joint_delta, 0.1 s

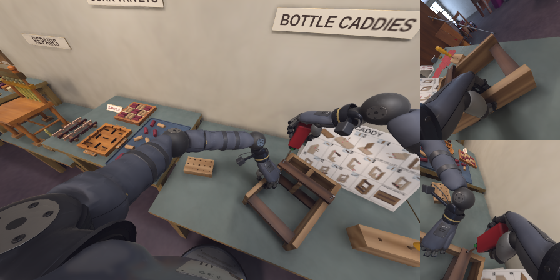R joints 82 50 -75 99 90 -58 -7, 577 -155 299, 6 4 -100, 60 80 7, 31, tips -6 23 121, 23 65 124, 5 73 125, -12 70 122, -27 68 109. L joints 67 6 -88 65 104 -62 -74, 477 -101 75, 5 -3 -100, 53 85 0, 13, tips 15 -31 124, 20 -59 125, 4 -60 125, -12 -60 121, -28 -60 109. Torso joints 763. Base. Head 20 47. Camera 123 27 674, 64 23 -73, 34 -94 0

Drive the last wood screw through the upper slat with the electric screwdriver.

R484499494494496511495485t520534491i498487495m499487496r500496499l500500500 L500499501496502499499487t502482494i500510496m500506497r500501500l500501500 B500500500
